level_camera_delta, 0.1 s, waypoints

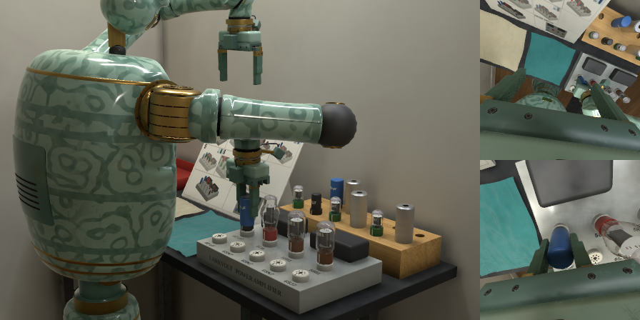R 18 505 1551, 1 100 1, 62 0 -79, 34. L -1 209 1748, 1 100 0, 72 0 -69, 110. Base. Camera 624, 0 24 97, 100 0 0

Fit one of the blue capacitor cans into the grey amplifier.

R500511499500501501492 L501500500500500500500 B500500500
